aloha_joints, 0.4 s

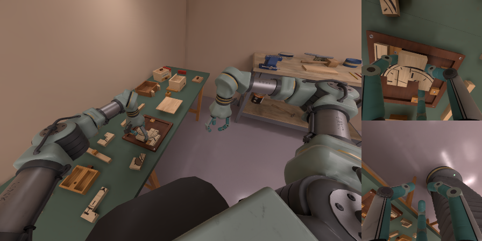R joints 93 68 -90 120 -124 112 37, 405 -347 170, 0 0 -100, -93 37 0, 39, tips 0 -25 146, 20 11 147, -30 17 147. L joints 81 0 -92 46 -128 101 104, 617 12 55, 0 3 -100, 3 100 3, 71, tips 0 13 147, 50 -30 146, -50 -30 146. Torso joints 347. Base. Camera 102 -34 605, 66 -28 -70, -39 -92 0
[1.413, -0.002, -1.602, 0.804, -2.233, 1.756, 1.816, 0.50, 0.000, 0.013, 0.147, 0.050, -0.030, 0.146, -0.050, -0.030, 0.146, 1.627, 1.189, -1.578, 2.091, -2.169, 1.947, 0.649, 0.27, 0.000, -0.025, 0.146, 0.020, 0.011, 0.147, -0.030, 0.017, 0.147, 0.347, 0.000, 0.000, 0.000]

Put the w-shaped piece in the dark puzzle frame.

[1.400, 0.001, -1.592, 0.791, -2.226, 1.744, 1.813, 0.40, 0.000, 0.003, 0.142, 0.041, -0.021, 0.146, -0.041, -0.021, 0.146, 1.627, 1.189, -1.578, 2.091, -2.169, 1.947, 0.649, 0.27, 0.000, -0.025, 0.146, 0.019, 0.012, 0.148, -0.030, 0.018, 0.147, 0.347, 0.000, 0.000, 0.000]
